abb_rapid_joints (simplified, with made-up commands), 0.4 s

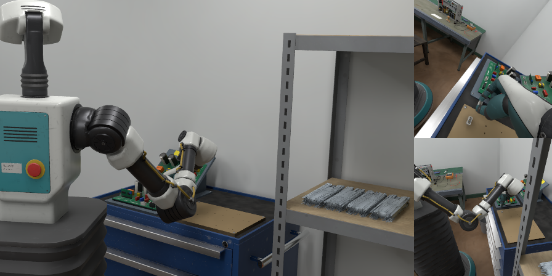R joints 29 28 93 67 -103 -40, 487 -271 50, -14 12 -98, 50 87 3, 1, tips 15 34 126, 16 57 126, 7 44 66, -10 41 59, -20 39 54. Torso joints 452. Base. Camera -1264 -537 590, 98 8 -18, 8 -100 3
MoveAbsJ [29.5,27.5,93.0,67.1,-103.4,-39.7], v10, fine, tool0;
g_MoveTo 1.3;
Set_thumb [14.8,34.2,125.5];
Set_index [15.8,57.3,126.2];
Set_middle [6.6,43.8,65.8];
Set_ring [-9.7,40.9,59.2];
Set_little [-20.5,38.6,53.8];
Set_torso [452.1];
Set_base [0.0,0.0,0.0];

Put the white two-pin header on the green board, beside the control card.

MoveAbsJ [37.4,11.1,84.9,50.1,-105.0,-41.5], v300, fine, tool0;
g_MoveTo 0.0;
Set_thumb [15.0,39.4,124.3];
Set_index [16.6,51.0,124.4];
Set_middle [6.6,43.7,65.6];
Set_ring [-10.0,40.5,59.4];
Set_little [-20.2,38.8,54.1];
Set_base [0.0,0.2,0.0];
